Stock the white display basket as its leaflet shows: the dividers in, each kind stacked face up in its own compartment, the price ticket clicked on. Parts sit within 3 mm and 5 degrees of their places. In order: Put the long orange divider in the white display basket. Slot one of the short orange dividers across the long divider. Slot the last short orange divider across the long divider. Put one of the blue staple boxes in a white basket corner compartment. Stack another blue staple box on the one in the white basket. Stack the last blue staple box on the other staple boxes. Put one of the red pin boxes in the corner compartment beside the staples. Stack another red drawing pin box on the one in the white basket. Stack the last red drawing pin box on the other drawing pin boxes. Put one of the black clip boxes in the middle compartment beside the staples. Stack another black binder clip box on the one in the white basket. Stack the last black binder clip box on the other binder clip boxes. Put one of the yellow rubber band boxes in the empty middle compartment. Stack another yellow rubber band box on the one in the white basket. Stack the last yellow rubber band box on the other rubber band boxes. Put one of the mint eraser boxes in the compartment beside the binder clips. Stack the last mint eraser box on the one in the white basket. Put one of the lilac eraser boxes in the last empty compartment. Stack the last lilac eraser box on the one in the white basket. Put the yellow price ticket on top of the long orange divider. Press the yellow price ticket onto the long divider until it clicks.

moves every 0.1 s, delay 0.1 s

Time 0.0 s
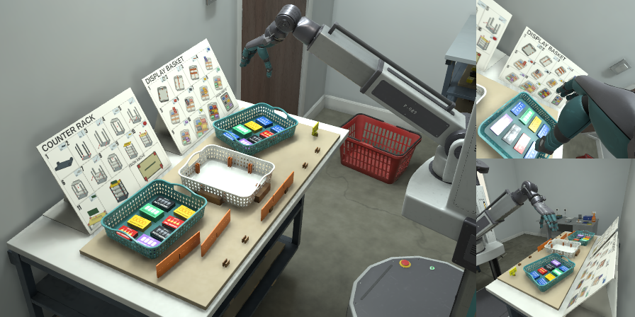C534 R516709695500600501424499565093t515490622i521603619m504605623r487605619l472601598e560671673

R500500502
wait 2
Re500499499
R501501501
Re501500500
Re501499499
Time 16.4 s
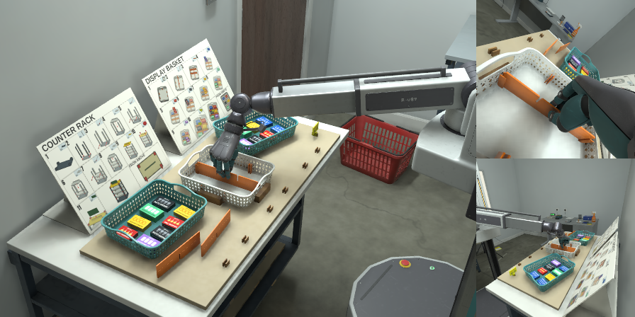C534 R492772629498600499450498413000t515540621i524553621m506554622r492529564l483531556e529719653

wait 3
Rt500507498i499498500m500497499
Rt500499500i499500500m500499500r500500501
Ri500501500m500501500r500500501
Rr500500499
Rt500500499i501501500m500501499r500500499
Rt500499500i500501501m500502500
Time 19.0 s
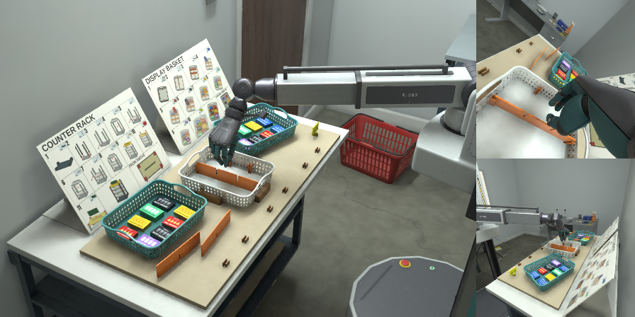C534 R492755626498600499440498420013t515533622i524562623m506562623r492531578l482532570e531706650

R495497456499540501500
R495500453499543501500
R495502452500543502500
R495502452500543503500
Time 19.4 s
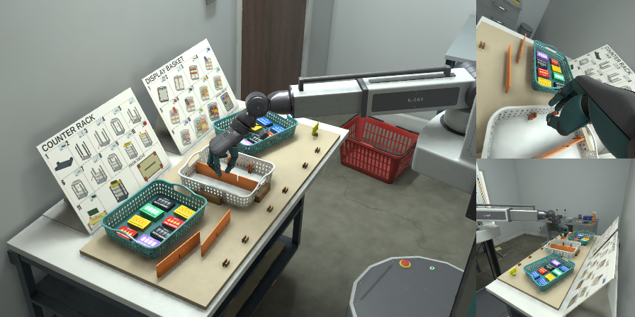C534 R490754609497600499408497460013t515533622i524562623m506562623r492531578l482532570e540703626

R494502452500543503500
R494502452501543503500
R494502457501539503500
R495504464501533503500
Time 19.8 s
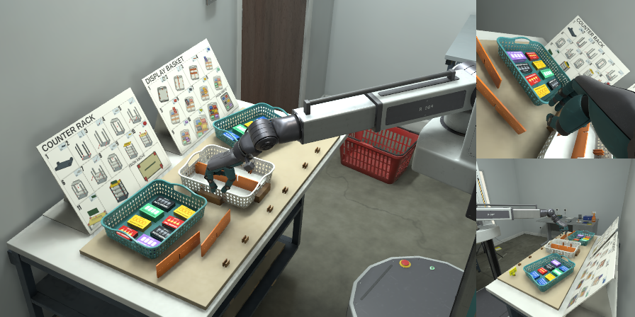C534 R487755588494600501403494523013t515533622i524562623m506562623r492531578l482532570e542705592

R496505474501525502500
R497505483501516500500
R499503492501508500500
R500501497501503500500
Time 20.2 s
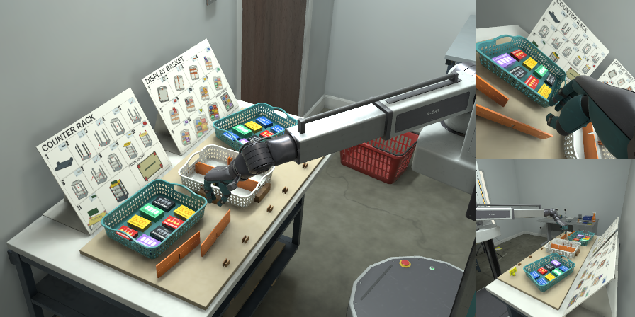C534 R485757575493600505419491558013t515533622i524562623m506562623r492531578l482532570e537707571

hold
R499500501
hold
hold
R500500502
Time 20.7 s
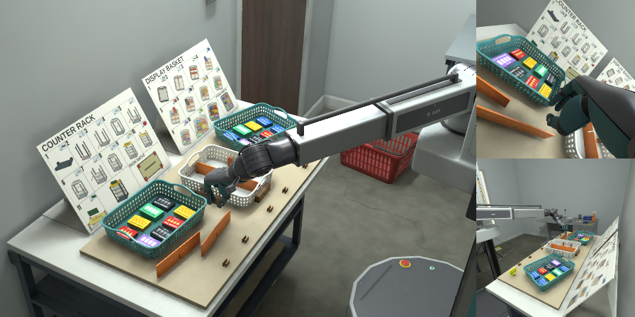C534 R485757575493600506420491559013t515533622i524562623m506562623r492531578l482532570e536708569

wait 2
B500503500
B499511500
B497521500
B496531500
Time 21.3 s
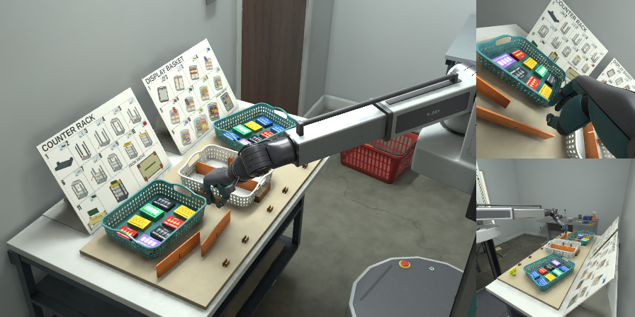C534 R485757574493600506420491559013t515533622i524562623m506562623r492531578l482532570e535708567

B495539500
B494543500
B494544500
B495542500
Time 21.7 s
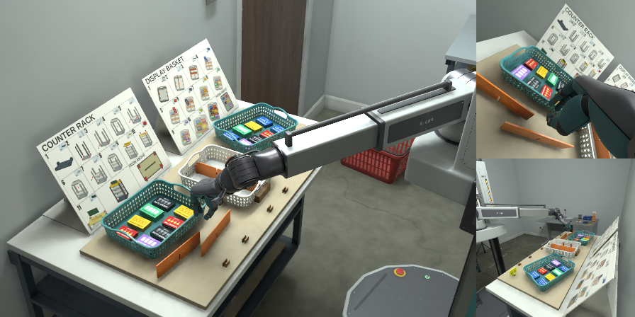C534 R475757559493600506420491559013t515533622i524562623m506562623r492531578l482532570e526708554

B496537500
B497529500
B498519500
hold
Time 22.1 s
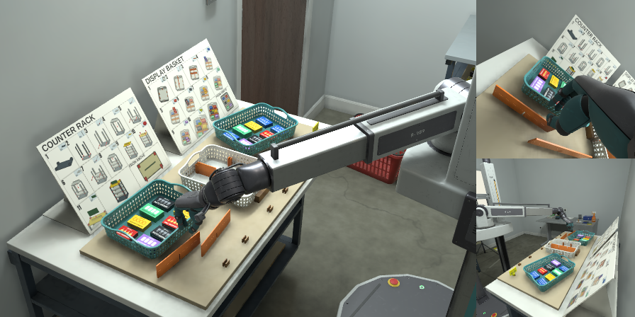C534 R466757546493600506420491559013t515533622i524562623m506562623r492531578l482532570e517708541

hold
R500500502
R498505499
R496510496
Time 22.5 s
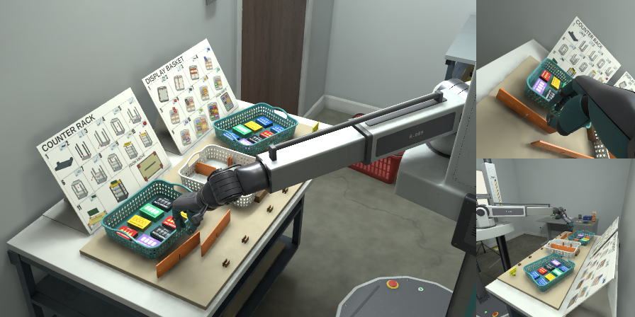C534 R466757545493600506420491559013t515533622i524562623m506562623r492531578l482532570e516708539

R495517496
R495523496499500500500
R496524497
R498522499
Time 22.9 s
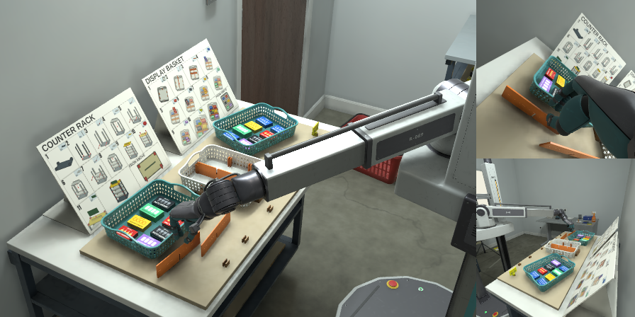C534 R464763543493600506420491560013t515533622i524562623m506562623r492531578l482532570e514714537

R500518501
R500511501
hold
R500501501
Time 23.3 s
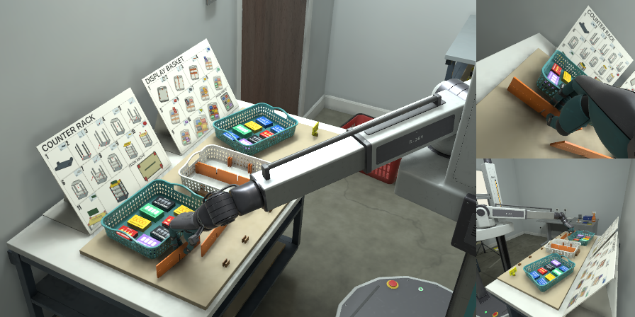C534 R463772542493600505420491560013t515533622i524562623m506562623r492531578l482532570e514721537

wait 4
Rt500503500i500499500m500497500
Rt500504500i500498500m500496500
Rt500504500i500497500m500495500
Rt500504500m500495500
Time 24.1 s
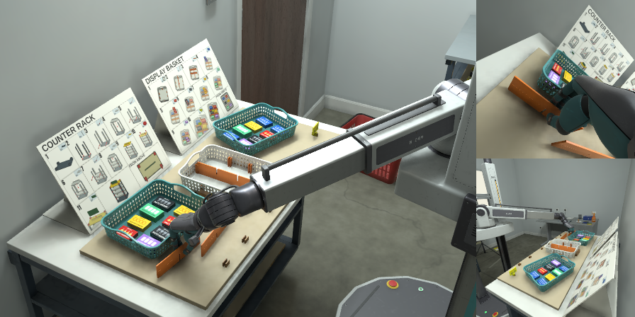C534 R463772542493600505420491559010t515536622i524561623m506559623r492531578l482532570e514721537

Rt500503500i500496499m500495500
Rt500503500i500495499m500495500
Rt500499500m501500500
Ri500496499m500501500
